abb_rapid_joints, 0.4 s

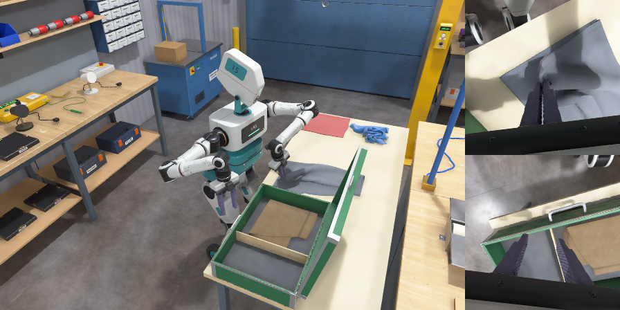R joints 83 88 -57 110 -86 108 -148, 369 -467 219, 14 -3 -99, 17 99 0, 56. L joints 107 4 -110 110 -77 87 -85, 323 54 69, 3 33 -94, 8 94 33, 4. Torso joints 315. Base. Camera 1176 -1301 1319, -56 60 -57, 75 66 -4
T_ROB_R: MoveAbsJ [83.4,88.2,-57.2,109.8,-85.5,108.0,-148.3], vmax, fine, tool0;
T_ROB_R: g_MoveTo 56.4;
T_ROB_L: MoveAbsJ [107.0,4.5,-109.6,110.4,-77.4,86.8,-84.6], vmax, fine, tool0;
T_ROB_L: g_MoveTo 4.1;
Set_torso [315.0];
Set_base [0.0,0.0,0.0];

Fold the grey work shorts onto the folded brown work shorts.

T_ROB_R: MoveAbsJ [83.4,88.3,-57.2,109.8,-85.5,108.0,-148.3], vmax, fine, tool0;
T_ROB_L: MoveAbsJ [103.7,-0.9,-112.5,106.2,-80.4,86.4,-85.2], vmax, fine, tool0;
T_ROB_L: g_MoveTo 6.2;
Set_base [0.1,0.0,0.0];
